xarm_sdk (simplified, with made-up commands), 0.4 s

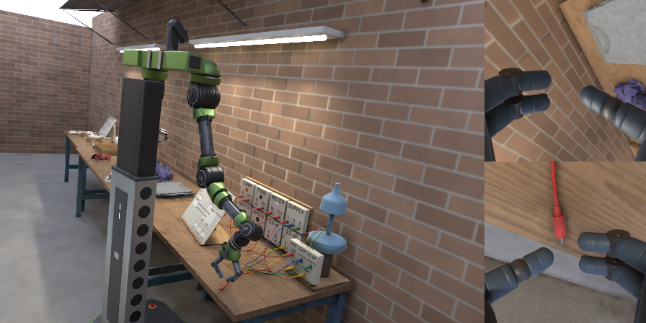R -14 -609 48, -16 -7 -99, 37 -93 0, 20, tips 0 -19 128, 12 19 130, -12 19 130. L 361 504 418, 75 -1 -66, -47 69 -55, 24, tips 0 21 130, 12 -20 131, -12 -20 130. Base. Camera -999 -1569 808, 71 68 -19, 71 -70 13
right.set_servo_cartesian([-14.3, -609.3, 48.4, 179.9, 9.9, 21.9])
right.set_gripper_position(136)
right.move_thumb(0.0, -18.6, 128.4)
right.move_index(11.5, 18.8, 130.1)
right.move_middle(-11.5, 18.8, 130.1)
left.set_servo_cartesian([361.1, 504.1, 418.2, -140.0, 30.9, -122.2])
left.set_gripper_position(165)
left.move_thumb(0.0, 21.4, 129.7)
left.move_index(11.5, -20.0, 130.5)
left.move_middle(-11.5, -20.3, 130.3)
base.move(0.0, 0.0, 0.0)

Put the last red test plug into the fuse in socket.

right.set_servo_cartesian([-9.8, -601.6, 16.4, 179.9, 9.9, 21.8])
right.set_gripper_position(85)
right.move_thumb(0.0, -13.0, 126.4)
right.move_index(11.5, 13.9, 128.6)
right.move_middle(-11.5, 13.9, 128.6)
left.set_servo_cartesian([361.3, 504.2, 418.2, -139.9, 30.9, -122.2])
left.set_gripper_position(166)
left.move_thumb(0.0, 20.7, 129.4)
left.move_index(11.5, -19.6, 130.6)
